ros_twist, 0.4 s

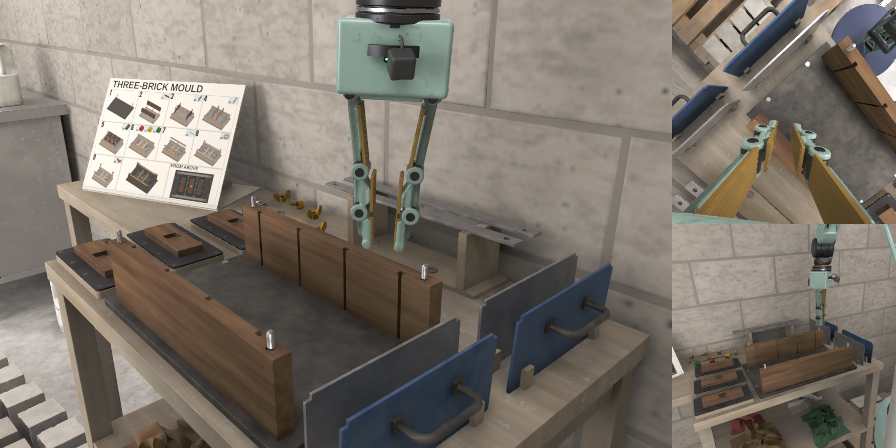R 690 -190 189, -2 4 -100, -57 82 4, 24. Base. Camera 164 -610 448, 68 65 -35, 69 -73 -2

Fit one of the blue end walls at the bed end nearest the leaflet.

twist: {linear: {x: 0.156, y: -0.170, z: -0.020}, angular: {x: 0.00, y: 0.01, z: -0.66}}
gripper: {position: 0.024}
cmd_vel: {linear: {x: 0.000, y: 0.000}, angular: {z: 0.000}}
